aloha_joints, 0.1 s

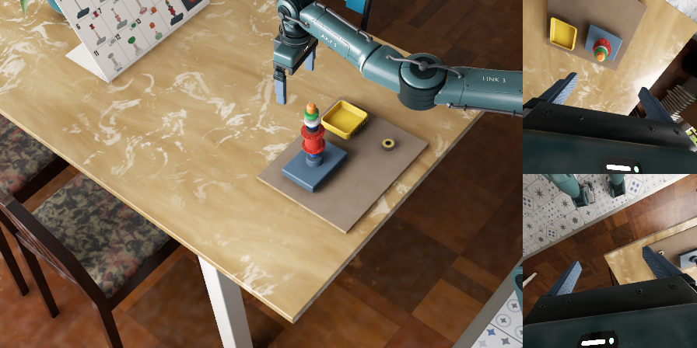R joints 95 7 -77 113 100 -100 108, 286 40 364, 0 0 -100, 0 100 0, 110. L joints 92 46 -82 40 81 -95 14, 578 508 322, 3 6 -100, -36 93 4, 110. Torso joints 469. Camera -449 1240 1573, 54 -32 -78, -60 -79 -9
[1.608, 0.811, -1.439, 0.695, 1.411, -1.654, 0.243, 1.00, 1.655, 0.118, -1.344, 1.980, 1.745, -1.753, 1.888, 1.00, 0.469]

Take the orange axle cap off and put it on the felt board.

[1.601, 0.775, -1.421, 0.637, 1.426, -1.684, 0.346, 1.00, 1.656, 0.119, -1.343, 1.981, 1.745, -1.753, 1.888, 1.00, 0.469]
